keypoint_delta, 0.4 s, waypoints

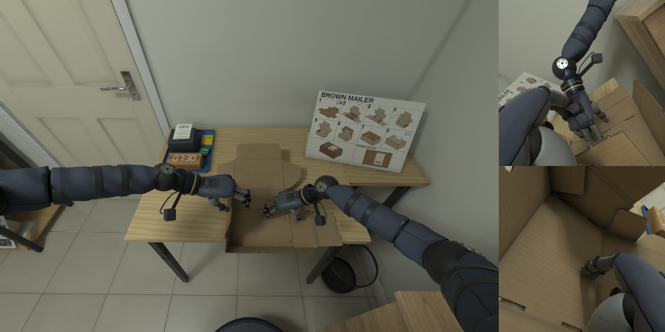R 123 703 383, -3 100 2, -99 -3 15, 96, tips 15 -11 122, 24 106 124, 6 106 125, -10 40 66, -22 39 60. L -40 548 334, 41 91 3, -91 42 -5, 50, tips 14 -14 125, 24 -79 126, 6 -79 125, -10 -40 66, -21 -39 60. Base. Head 0 48. Camera 718, 0 74 67, 100 0 0

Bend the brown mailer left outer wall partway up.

R500515497498497496514505492t503504501m502493502r500500501l500500500 L526502502501499500494504500t500498500i500500500m500499500r500500500l501500500 B500500500 E499501
